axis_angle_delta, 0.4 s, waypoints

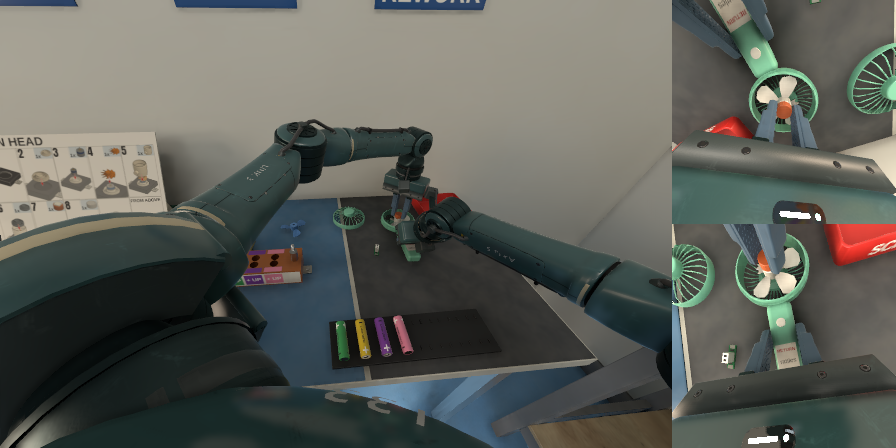R 554 213 21, 40 42 -82, 73 -69 0, 33. L 617 282 47, 0 1 -100, -14 99 1, 20. Base. Head 42 39. Camera 92 57 441, 57 52 -63, 67 -74 0

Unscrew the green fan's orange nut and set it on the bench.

right position: -0.1 0.1 -0.6; rotation: -0.58 0.78 -0.22 0.8; gripper: 0.1
left position: 0.0 0.1 -0.1; rotation: 0.00 0.00 1.00 40.2; gripper: 0.0
base: 0.0 0.0 0.0
